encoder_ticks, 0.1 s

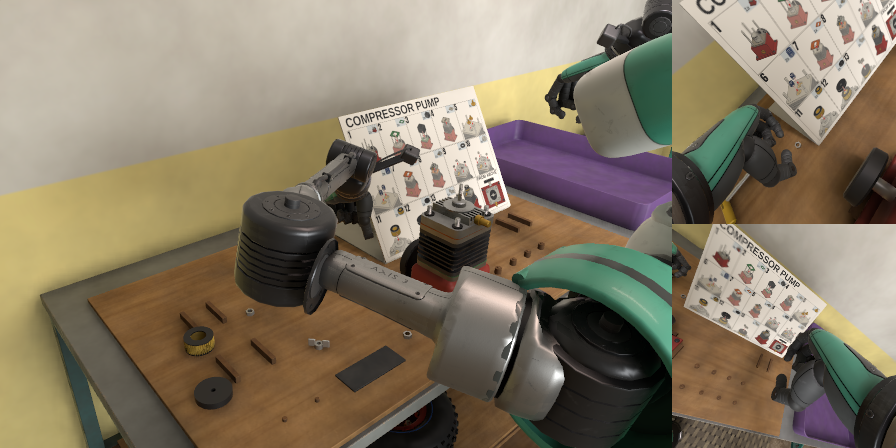R joints 126 89 -75 122 90 -95 37, 416 -343 284, 0 1 -100, 100 -9 0, 12, tips 17 28 107, 18 66 108, 6 43 74, -10 41 66, -21 38 59. L joints 111 29 -101 88 85 -48 42, 602 -8 89, -9 -19 -98, -90 43 0, 11, tips 18 -28 107, 18 -66 108, 7 -44 74, -10 -40 66, -21 -39 60. Torso joints 197. Base. Camera -77 614 578, 69 -56 -46, -63 -78 1
3487,3066,1199,3437,3074,970,2471,12,17,28,107,18,66,108,6,43,74,-10,41,66,-21,38,59,3311,2381,895,3050,3017,1505,2523,11,18,-28,107,18,-66,108,7,-44,74,-10,-40,66,-21,-39,60,197,0,0,2048

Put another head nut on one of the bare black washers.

3486,3067,1198,3438,3074,971,2471,12,17,28,107,18,66,108,6,43,74,-10,41,65,-21,39,59,3240,2344,910,2958,3058,1554,2393,11,17,-28,107,17,-65,108,7,-44,73,-10,-40,66,-21,-39,60,198,0,0,2048
